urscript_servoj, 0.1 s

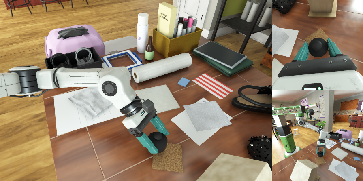R joints -16 60 81 93 -80 -57 -153, 709 -423 62, -7 -72 -69, -100 9 1, 63. Torso joints 371. Camera 410 -507 560, 64 35 -68, 48 -88 0
servoj([-0.2832, 1.0456, 1.4159, 1.6277, -1.3961, -0.9983, -2.6676])
rq_move(84)
set_torso([0.371])

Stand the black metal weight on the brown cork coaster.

servoj([-0.2714, 1.0524, 1.4269, 1.6206, -1.3961, -0.9795, -2.6758])
rq_move(114)
set_torso([0.373])
